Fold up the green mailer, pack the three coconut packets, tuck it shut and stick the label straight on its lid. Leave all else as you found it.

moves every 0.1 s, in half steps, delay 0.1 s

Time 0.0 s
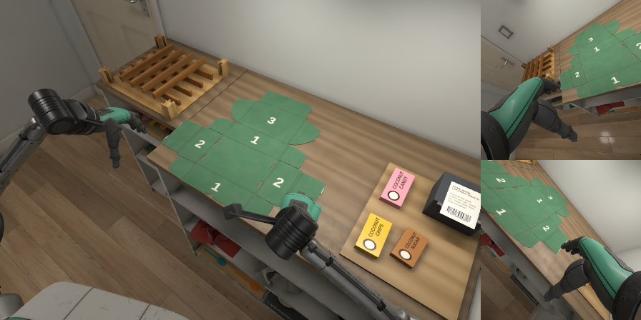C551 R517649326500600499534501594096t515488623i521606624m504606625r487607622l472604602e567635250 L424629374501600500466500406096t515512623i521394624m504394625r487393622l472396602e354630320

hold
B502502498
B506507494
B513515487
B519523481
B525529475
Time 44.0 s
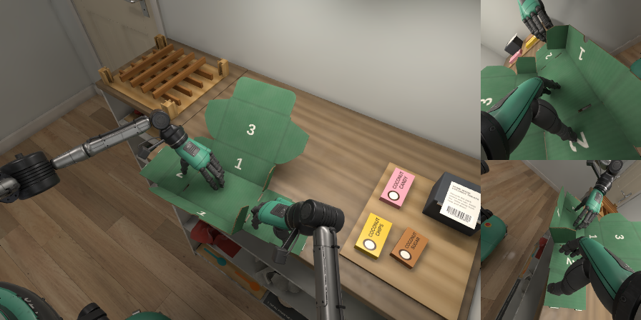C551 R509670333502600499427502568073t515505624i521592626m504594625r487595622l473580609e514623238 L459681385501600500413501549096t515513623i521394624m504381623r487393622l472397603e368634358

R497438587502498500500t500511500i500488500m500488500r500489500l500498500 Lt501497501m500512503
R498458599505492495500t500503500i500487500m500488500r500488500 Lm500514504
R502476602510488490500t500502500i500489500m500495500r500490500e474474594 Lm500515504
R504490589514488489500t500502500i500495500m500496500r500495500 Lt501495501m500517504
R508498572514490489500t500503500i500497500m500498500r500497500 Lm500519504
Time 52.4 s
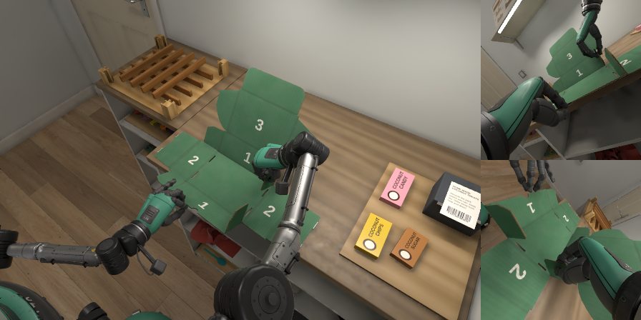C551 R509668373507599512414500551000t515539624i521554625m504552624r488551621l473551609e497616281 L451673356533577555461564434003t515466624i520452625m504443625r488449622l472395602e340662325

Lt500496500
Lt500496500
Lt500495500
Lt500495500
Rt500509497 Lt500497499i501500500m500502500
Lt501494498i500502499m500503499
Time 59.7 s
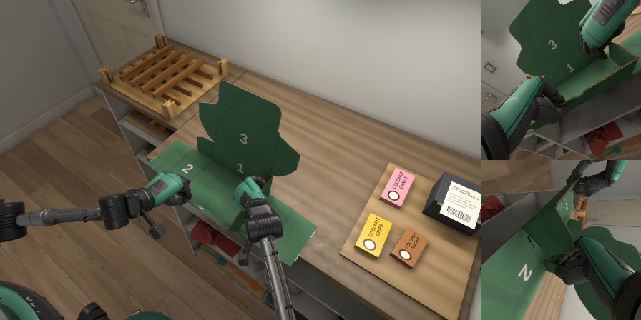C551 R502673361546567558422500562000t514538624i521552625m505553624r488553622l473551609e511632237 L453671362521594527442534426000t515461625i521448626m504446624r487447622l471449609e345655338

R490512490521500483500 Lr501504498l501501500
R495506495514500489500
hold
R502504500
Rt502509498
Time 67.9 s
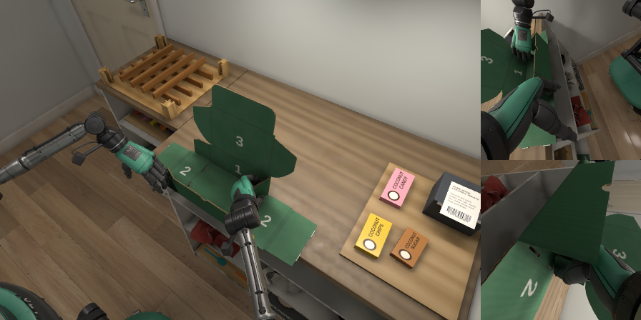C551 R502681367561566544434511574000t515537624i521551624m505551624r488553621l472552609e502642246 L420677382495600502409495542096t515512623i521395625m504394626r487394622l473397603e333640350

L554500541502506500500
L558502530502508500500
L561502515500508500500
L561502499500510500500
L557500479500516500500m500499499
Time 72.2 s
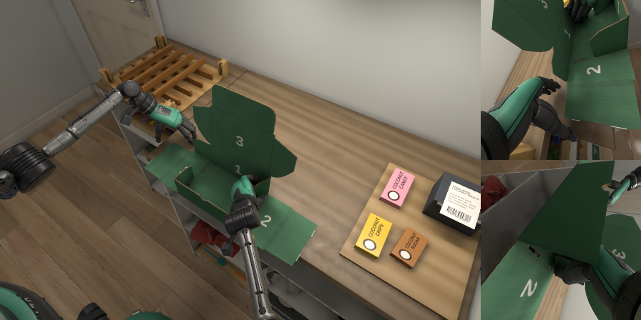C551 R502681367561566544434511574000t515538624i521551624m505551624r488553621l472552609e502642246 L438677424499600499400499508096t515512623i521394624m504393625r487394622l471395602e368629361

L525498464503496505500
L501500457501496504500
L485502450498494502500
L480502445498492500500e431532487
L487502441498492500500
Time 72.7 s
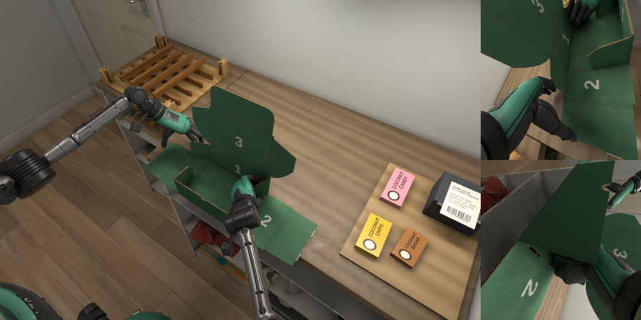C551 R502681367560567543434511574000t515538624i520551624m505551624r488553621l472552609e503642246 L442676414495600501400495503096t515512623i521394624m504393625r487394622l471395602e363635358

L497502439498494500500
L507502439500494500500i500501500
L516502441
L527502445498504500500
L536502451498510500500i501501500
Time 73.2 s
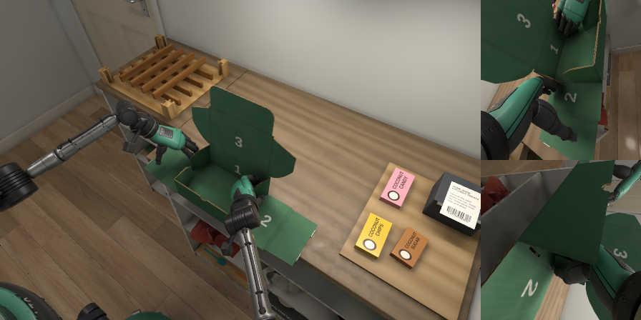C551 R502681367560567543434511574000t515538624i520551624m505551624r488553621l472552609e502642246 L441677398495600501400495496096t515512623i520395624m504393625r487394622l471395602e351641354

L546502457498516500500i501502501
L551502464500520500500i500500501
L554500474500520500500i500498500
L549500483500518500500
L535500492500512500500
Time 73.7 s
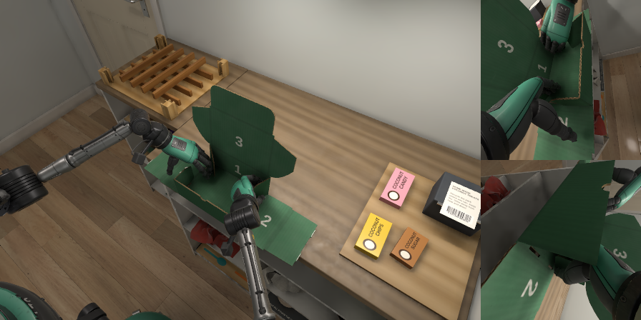C551 R502681367560567543434511574000t514538624i520551624m505551624r488553621l472552609e502642246 L452677387495600501401495510096t515512623i521395624m504394625r487394622l472396603e359642354

L518502498500506500500l500499499
hold
Ll500499499
hold
hold
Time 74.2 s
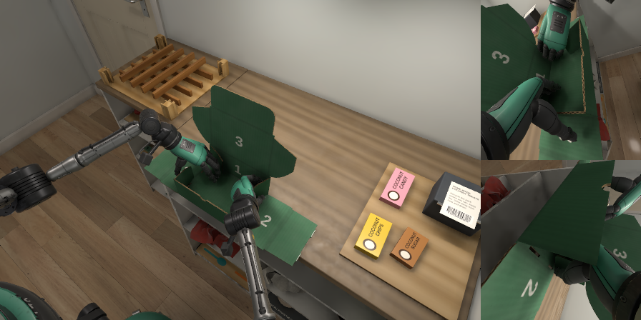C551 R502681367560567543434511574000t514538624i520551624m505551624r488553621l472552609e502642246 L457676385495600501401495516096t515512623i521397625m504393625r487394622l473398604e364641354

L493502506498498500500
L482502510498492500500l499496498
L463502518500484500500
L447502528500480500500l498495497
L440502542500486500500
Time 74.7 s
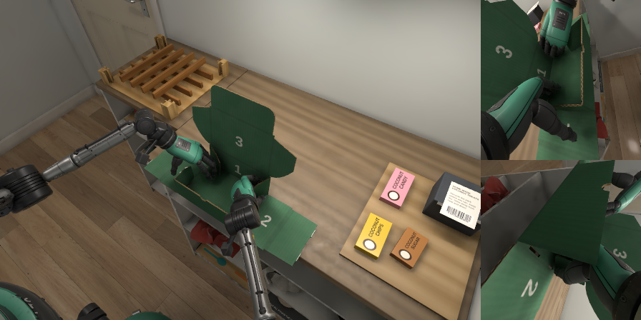C551 R502681367560567544434511574000t514538624i520551624m505551624r488553621l472552609e502642246 L453676387495600501401495510096t515512623i521396625m504393625r487394622l473396602e359642354

L443502550t500492502i500502501m500503500r500502500l499501501
L451502554498512500500t500486502i500508501m500509500r500508500l500506504
L456502553498528500500t500484501i500511500m500512500r500511499l501509505
L465498547499540496500t500488500i500510500m500512500r500510499l501508504
L469494536501546494500t500490500i500509500m500512500r500511500l501508503
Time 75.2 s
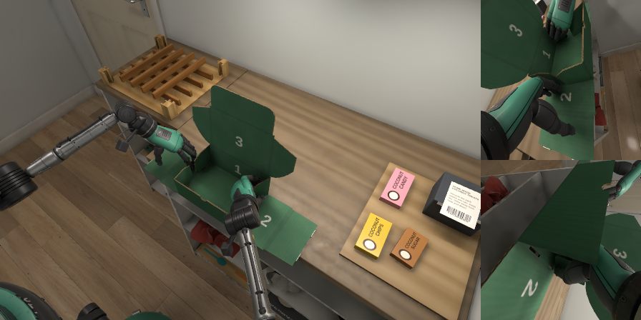C551 R502681367560567543434511574000t514538624i520551624m505551624r488553621l472552609e502642246 L438676399496600500401496514080t515499625i521405626m504402625r487402622l472400605e352639355

L462492513508546490500t500488500i500511500m500512500r500513500l500510503
L452494488517540486500t500489500i500510500m500512500r500513500l500509502
L438498463531530481500t500496500i500509500m500511500r500512500l500510501
L430502446540524477500t500498500i500504500m500505500r500505500l500506500
L439518438541520474500t500502500m500501500r500504500l500505500
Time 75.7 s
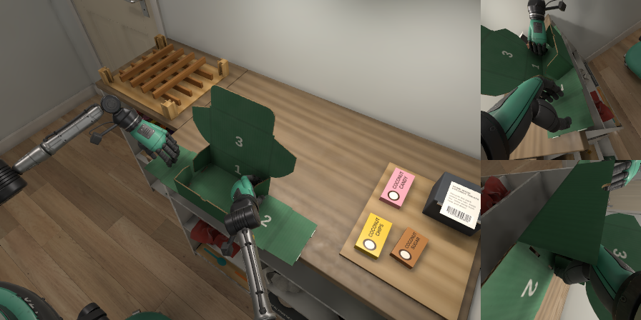C551 R502681367560567544434511574000t514538624i520551624m505551624r488553621l472552609e502642246 L426675400509599514413501548048t515484625i521420626m504421626r487421622l473415609e341639354

L456536440541520470500t501495499i500503499m500501499l500504500
L469550443540518468500t500499500m500502500r500501500l500502500
L476556448538516469500t500496500i500503500m500502500l500502500e416494429
L480550455533514474500t501489498i500507499m500504499e441498437
L483540469524512480500t500500499i500500501m500501500
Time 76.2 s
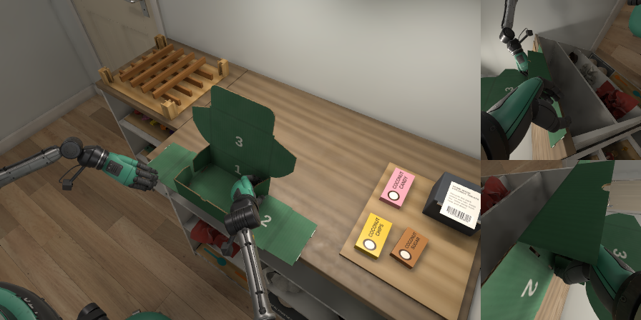C551 R502681367560567544434511574000t514538624i520551624m505551624r488553621l472552609e503642246 L416683385539580545423501564042t515482624i521425625m504424625r487424622l473421609e311639335

L490522484514506489500t500503500i500498500
L499510496
Lm500499500
hold
hold
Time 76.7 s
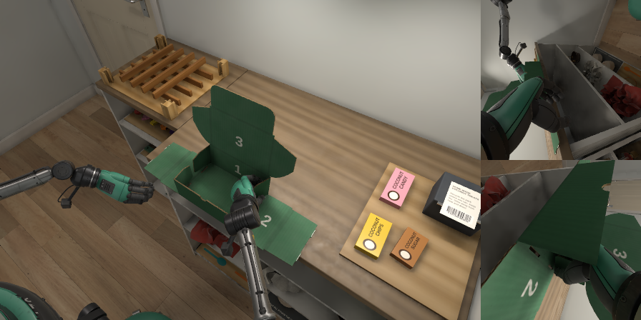C551 R502681367560567543434511574000t514538624i520551624m505551624r488553621l472552609e503642246 L413688381548570552426500567040t515481624i521425625m504425625r487424622l473422609e306640328

hold
L500502502
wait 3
L510536500500498500500
L518566500500496500500
L528556514
L531526530
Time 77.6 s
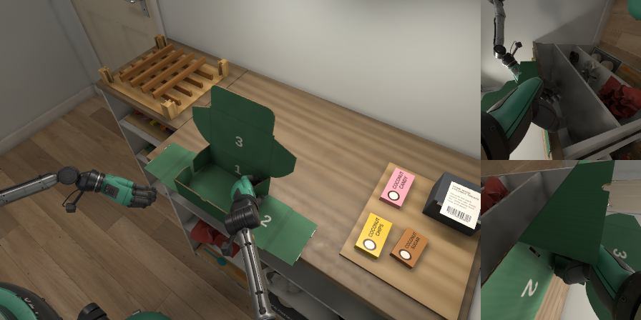C551 R502681367560567543434511574000t514538624i520551624m505551624r488553621l472552609e503642246 L415695380547570553425500566041t515481624i521425625m504425625r487424622l473422609e309644326

L531508538
L524500536
L507486531
L490470527l499500500
L474458530
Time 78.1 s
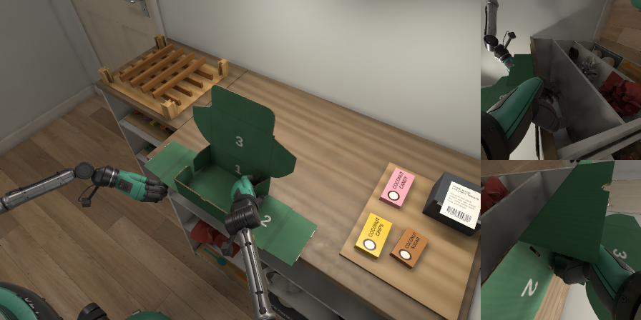C551 R502681367560567543434511574000t514538624i520551624m505551624r488553621l472552609e503642246 L421697388547570553425500566041t515481624i521425625m504425625r487424622l474422609e317648330

L466450532l498501500
L472444529
L481440523l497501500
L498438511
L516436497
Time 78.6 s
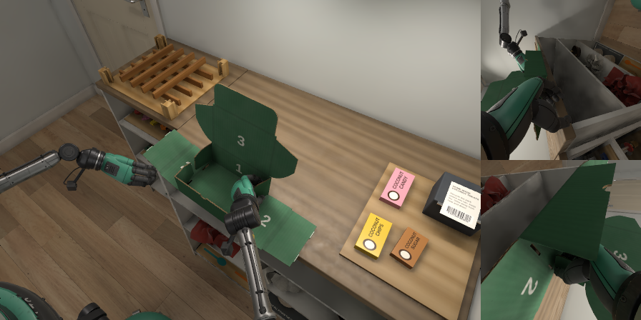C551 R502681367560567543434511574000t515538624i520552624m505551624r488553621l472552609e503642246 L413683395547570553425500566041t515481624i521425625m504425625r487424622l474423609e312641333

L531438485l497499501
L540444479
L547450471
L550456468l497500500
L554466465
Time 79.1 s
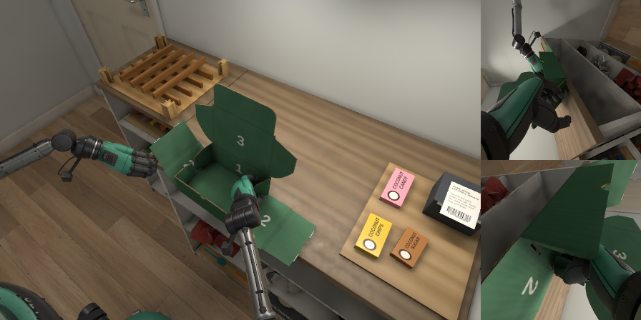C551 R502681367560567543434511574000t515538624i520552625m505551624r488553621l472552609e503642247 L421668390547570553425500566041t515481624i521425625m504425625r487424622l473423610e312637338

L553474463
L544484470
L531490481l501499500
L511498495495500495500
L495504505487500489500l502500500
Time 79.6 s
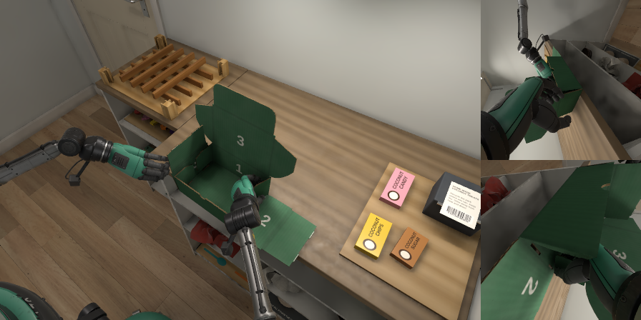C551 R502681367560567543434511575000t515538624i520552625m505551624r488553621l472552609e503642247 L432661382547570553425500566041t515481624i521425625m504425625r488425621l470422610e318640341

L477512517476500477500
L465516528468500466500
L451522540464500459500
L443528550464498459500r500498500
L437532555464498459500r500499500
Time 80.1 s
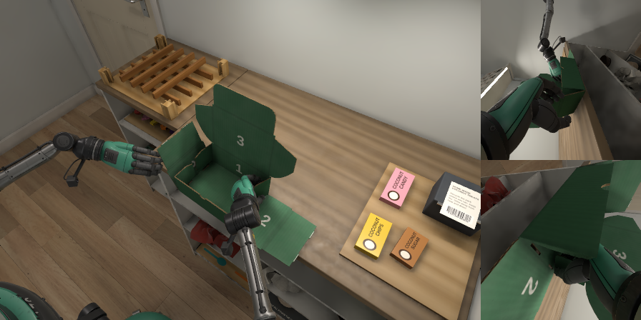C551 R502681367560567543434511574000t515538624i520552625m505551624r488553621l472552609e503642247 L426664386564567538429532563041t515481624i521425625m504425625r487425621l473422610e315645333

L437532557464500459500
L445530549468500466500r500501500
L460524540476500475500
L479514523487500487500
hold
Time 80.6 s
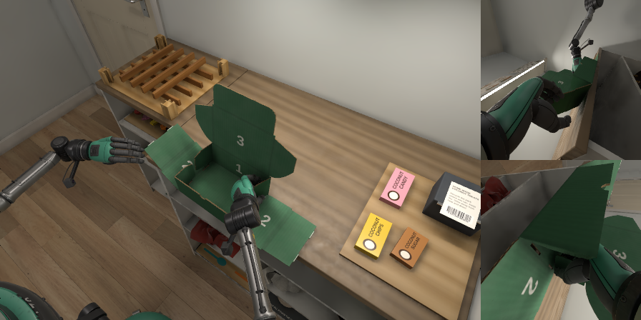C551 R502681367560567543434511574000t515538624i520552625m505551624r488553621l472552609e503642247 L411670398584550521446570547041t515481624i521425625m504425625r487424621l473422610e324654328

L502502502
hold
hold
hold
L524504536500502500500
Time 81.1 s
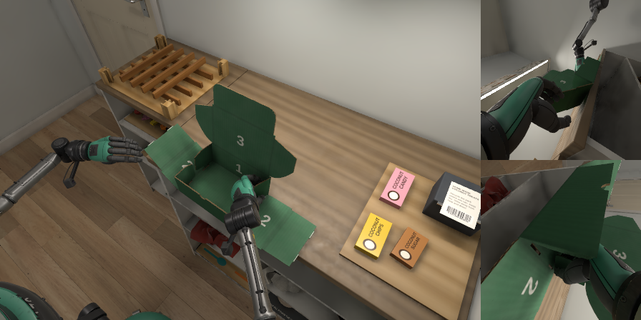C551 R502681367560567543434511574000t515538624i520552625m505551624r488553621l472552609e503642247 L410671399585549520448572546041t515481624i521425625m504425625r487424621l473422610e325655328

L549506571500504500500e568484573
L560508587500506500500e590472589
L557508581e594464583
L556500559498504500500e584464565
L553490537498504500500
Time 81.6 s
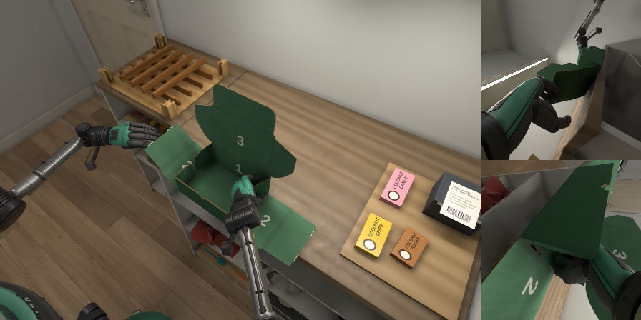C551 R502681367560567543434511574000t515538624i520552625m504551624r488553621l472552609e503642246 L422672416586548516450572548041t515481624i521425625m504425625r487424621l473422610e342650345

L548482514
L546472494500502502500
L544464478503500503500
L543458472505500505500
L542458470505500505500
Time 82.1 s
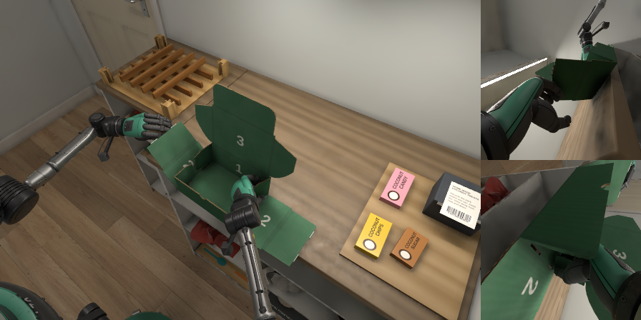C551 R502681367560567543434511574000t515538624i520552625m504551624r488553621l472552609e503642246 L434665415586550515450571549041t515481624i521425625m504425625r487424621l473422610e350647349

L544460470505500505500
L546466467505500505500
L549474464508500508500e489502496
L551484462510500510500
L552492460513500511500
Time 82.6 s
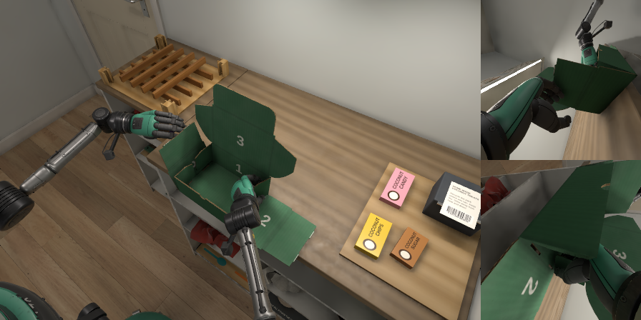C551 R502681367560567543434511574000t515538624i520552625m504551624r488553621l472552609e503642247 L446656406582554518446564554041t515481624i521425625m504425625r487424621l473422610e347649347

L554502459513500511500
L552512460510500510500
L544522466508502508500
L533528472508502508500i501498501
L522532479508502508500
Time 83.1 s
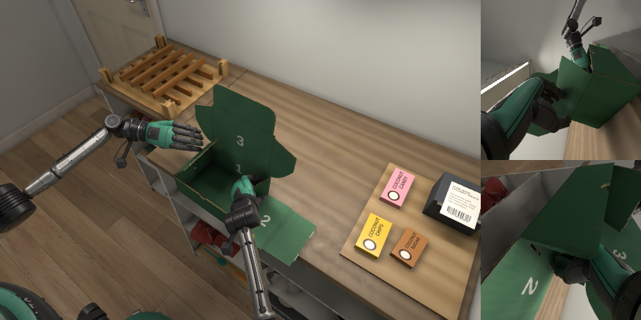C551 R502681367560567543434511574000t515538624i520552625m504551624r488553621l472552609e503642247 L458658396577559524440553560040t515481624i520427625m504425625r487424621l473422610e348650346

L515534482507504511500i501496501
L510532490510504516500
L509528494515504521500i501498500
L507526496518502525500
L508528498519502529500i502500500e497476523
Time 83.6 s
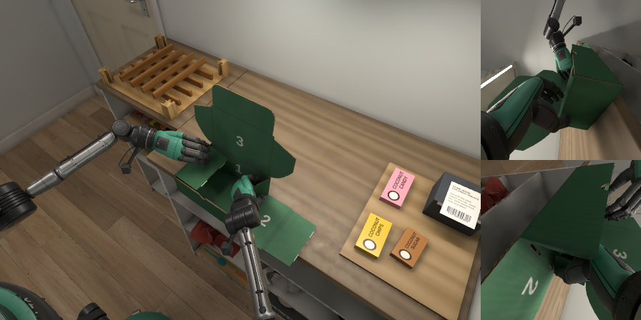C551 R502681367560567543434511574000t515538624i520552625m504551624r488553621l472552609e503642247 L461665393569567528436539566042t515481624i521423626m504425625r487424621l473422610e349650346

L508528498519502531500
L506528499520502533500i501502500
L506528499519502531500
L506526501519502529500i500503500
L504524501515502523500i500503500
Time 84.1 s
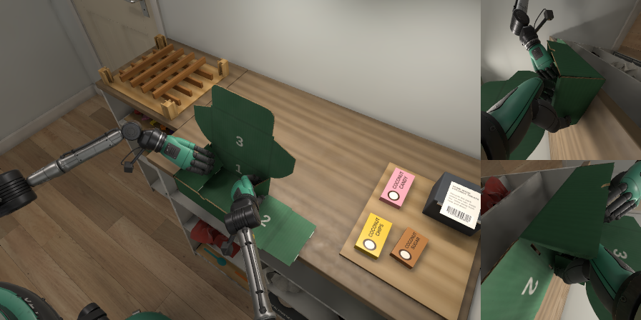C551 R502681367560567543434511574000t515538624i520552625m504551624r488553621l472552609e503642247 L461672392550577540430508571042t515481624i522423626m504425625r487424621l473422610e350644352

L504518501512500518500i500503500
Li500503500
L502504502503500503500
hold
Lt500496500i500501500m500505500r500505500l500503500
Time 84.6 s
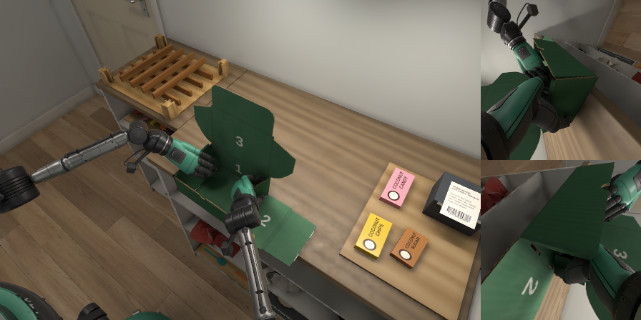C551 R502681367560567543434511574000t515538624i520552625m504551624r488553621l472552609e503642247 L461675392541578546430495572041t515481624i522425626m504425625r487424621l473422610e352642354

hold
Lt500499500m500505500r500505500l500504500
Lt500501500m500505500r500505500l500504500
Lr500505500l500504500
Lm500505500r500505500l500504500
